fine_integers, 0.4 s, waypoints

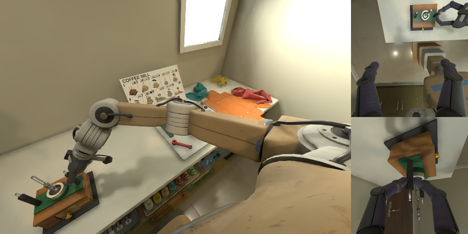R 455 135 147, 25 57 -78, -91 42 2, 8, tips 0 -12 145, 0 13 146. L 317 300 437, 0 0 -100, 0 -100 0, 126, tips 0 75 146, 0 -74 147. Base. Head -36 42. Camera 88 -46 593, 60 -44 -67, -58 -81 0
45458,13547,14673,-13623,21435,4988,815,0,-1192,14493,0,1283,14592,31726,29971,43746,31412,4,-32,12610,0,7455,14602,0,-7404,14656,0,0,0,-6230,7292

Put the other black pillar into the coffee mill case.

45441,13378,14671,-13631,21456,4962,916,0,-1422,14516,0,1503,14611,31727,29848,43765,31424,4,-18,12610,0,7456,14602,0,-7404,14656,-3,-22,-1,-6200,7287
